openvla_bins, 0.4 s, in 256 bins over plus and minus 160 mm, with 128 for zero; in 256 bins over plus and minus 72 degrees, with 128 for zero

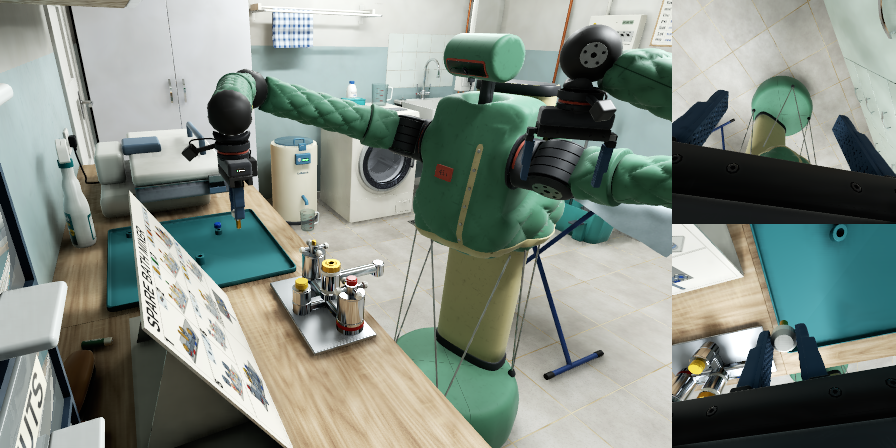R -213 -29 917, -2 91 41, -43 -38 82, 24. L 410 -87 775, -2 91 41, -96 -14 26, 110. Base. Camera 1384, 2 -91 -41

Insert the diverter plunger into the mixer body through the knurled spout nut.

193 131 92 128 128 128 0 128 128 128 128 128 128 255 128 128 128
